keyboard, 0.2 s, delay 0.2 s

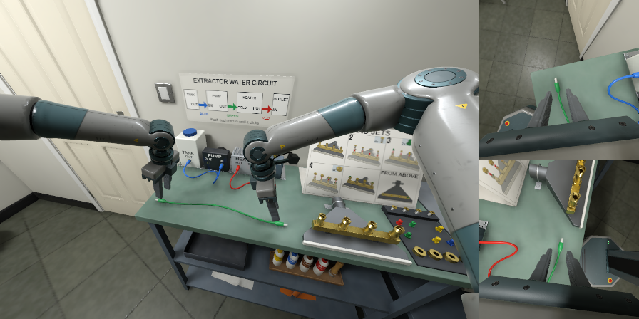R 120 453 342, 29 96 -4, -13 0 -99, 36. L -294 453 438, -27 96 9, 28 -1 96, 36. Camera 522, 0 57 82, 100 0 0

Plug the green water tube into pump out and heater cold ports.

R> d1 f1 L> f1
